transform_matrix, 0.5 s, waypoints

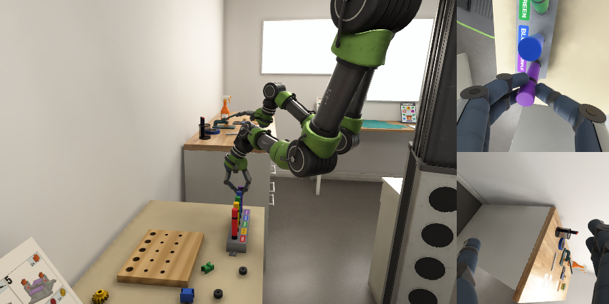R 569 -375 320, 80 -25 -54, 52 -16 84, 126, tips 0 -75 146, 12 74 147, -12 74 147. L 485 -99 129, -10 -6 -99, 95 30 -11, 7, tips 0 10 142, 12 -13 146, -12 -16 146. Base. Camera 73 889 594, 40 -87 -28, -91 -42 0
right matrix: 0.297 0.520 0.801 0.569 0.955 -0.164 -0.248 -0.375 0.002 0.839 -0.545 0.320; gripper: 0.126; thumb: 0.000 -0.075 0.146; index: 0.012 0.074 0.147; middle: -0.012 0.074 0.147
left matrix: -0.300 0.948 -0.102 0.485 0.954 0.296 -0.055 -0.099 -0.022 -0.114 -0.993 0.129; gripper: 0.007; thumb: 0.000 0.010 0.142; index: 0.012 -0.013 0.146; middle: -0.012 -0.016 0.146
base: 0.000 0.000 0.000

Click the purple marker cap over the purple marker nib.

right matrix: 0.297 0.519 0.801 0.569 0.955 -0.163 -0.248 -0.375 0.002 0.839 -0.544 0.320
left matrix: -0.300 0.948 -0.102 0.485 0.954 0.296 -0.051 -0.096 -0.018 -0.113 -0.993 0.169; gripper: 0.029; thumb: 0.000 0.025 0.143; index: 0.012 -0.027 0.146; middle: -0.012 -0.028 0.146
